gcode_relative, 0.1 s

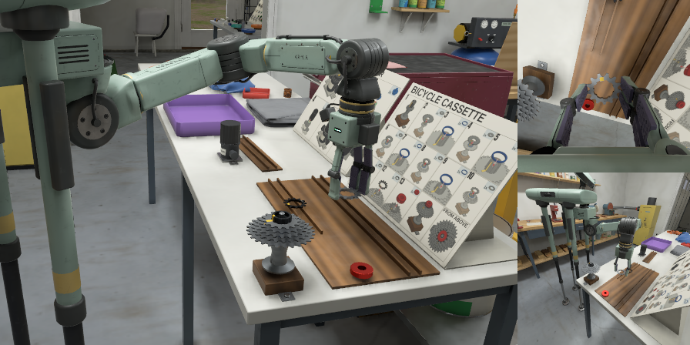R 556 -402 931, 1 0 -100, 99 -17 1, 54. Base. Camera -237 -908 1322, 68 63 -37, 70 -72 5

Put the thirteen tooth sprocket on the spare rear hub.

G91 G1 X-11.5 Y0.7 Z6.7 A0.0 B0.3 C3.8 S46.4
